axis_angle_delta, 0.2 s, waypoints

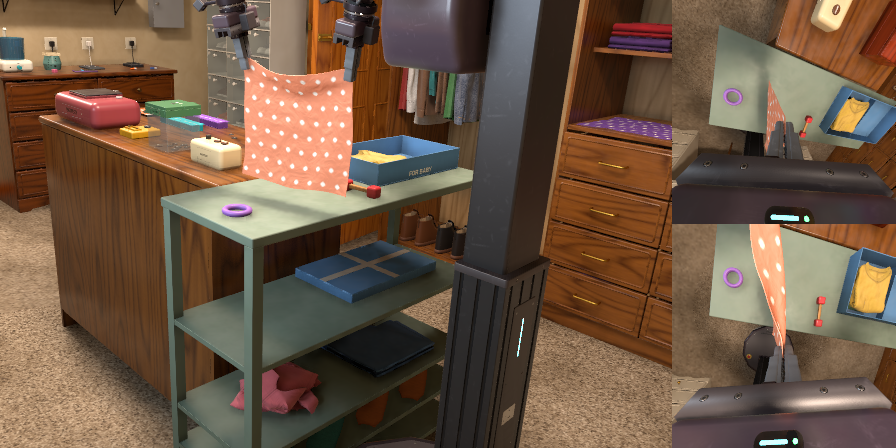R 299 16 1220, 20 -8 -98, 26 -96 14, 2. L 566 89 1220, -8 -23 -97, 26 -94 20, 2. Base. Camera -654 1027 1362, 65 -68 -33, -71 -70 5

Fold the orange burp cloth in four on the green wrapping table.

right position: -0.2 1.9 -0.1; rotation: 0.21 0.00 -0.98 6.9; gripper: 0.0
left position: 0.4 -1.3 -0.1; rotation: 0.10 0.00 -0.99 6.8; gripper: 0.0
base: 0.0 0.0 0.0
